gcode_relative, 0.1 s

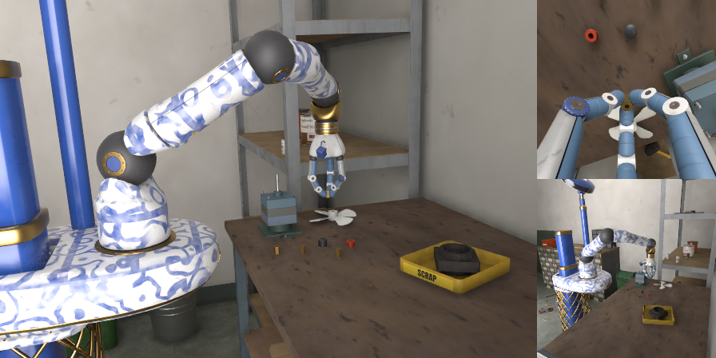R 536 156 122, 0 0 -100, -51 86 -1, 8, tips 0 -11 146, 11 6 146, -11 6 146. Base. Camera 117 -959 420, 22 95 -21, 97 -24 -5

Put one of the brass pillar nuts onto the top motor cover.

G91 G1 X-13.6 Y9.7 Z14.6 A0.1 B0.2 C7.5 S0.0
